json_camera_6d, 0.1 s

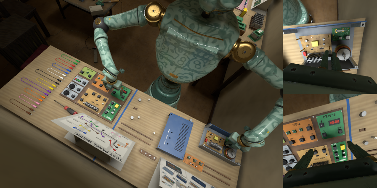R -187 -28 1007, -9 45 89, 89 45 -13, 110. L 559 322 954, -10 45 89, 69 67 -26, 11. Base. Camera 1034, 10 -44 -89
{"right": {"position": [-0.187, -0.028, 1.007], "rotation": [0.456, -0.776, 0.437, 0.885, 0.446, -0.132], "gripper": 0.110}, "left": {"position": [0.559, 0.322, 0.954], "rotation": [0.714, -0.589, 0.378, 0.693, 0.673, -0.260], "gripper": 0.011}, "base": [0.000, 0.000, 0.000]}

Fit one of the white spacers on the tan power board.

{"right": {"position": [-0.187, -0.028, 1.007], "rotation": [0.456, -0.776, 0.437, 0.885, 0.446, -0.132], "gripper": 0.110}, "left": {"position": [0.558, 0.325, 0.962], "rotation": [0.714, -0.589, 0.379, 0.694, 0.670, -0.264], "gripper": 0.000}, "base": [0.000, 0.000, 0.000]}
